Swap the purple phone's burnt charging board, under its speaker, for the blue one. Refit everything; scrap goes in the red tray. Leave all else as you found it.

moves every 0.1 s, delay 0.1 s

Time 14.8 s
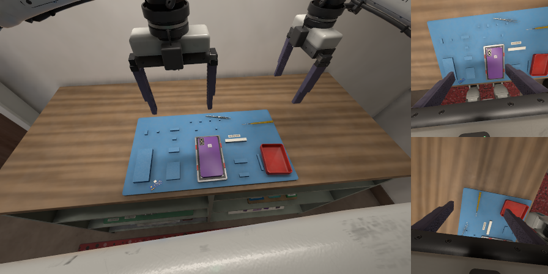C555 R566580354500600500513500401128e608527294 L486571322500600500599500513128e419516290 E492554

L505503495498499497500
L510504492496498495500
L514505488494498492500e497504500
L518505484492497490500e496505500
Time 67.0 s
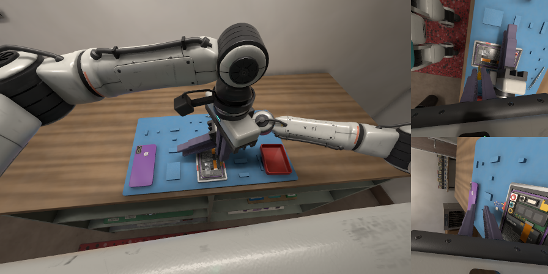C555 R480613315410543492543590503020e606566288 L512594300500600500460500592010e438536295 E492554

L500500501
L500502501
L500504500
hold
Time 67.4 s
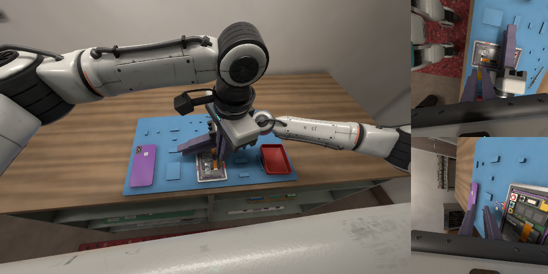C555 R480613315410543492543590503020e606566288 L512594300500600500460500592010e438536295 E492554

hold
hold
hold
L500501500500475500500
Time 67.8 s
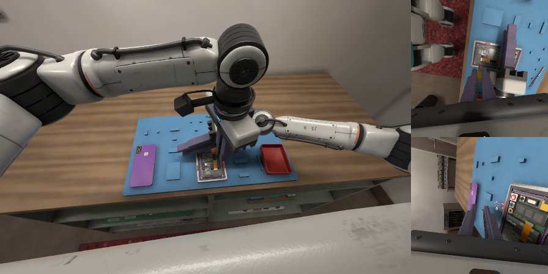C555 R480613315410543492543590503020e606566288 L512594300500600500460500592010e438536295 E492554

L500501500500450500500
L500501499500441500500e499500500
L500501499500440500500
L501501500500440500500
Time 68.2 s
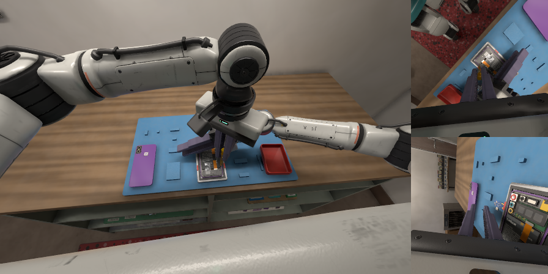C555 R480613315410543492543590503020e606566288 L512594300500600500410500545010e438536295 E492554

L501501500500440500500
L501501500500440500500e500500500
L501501500500440500500
L501501500500440500500
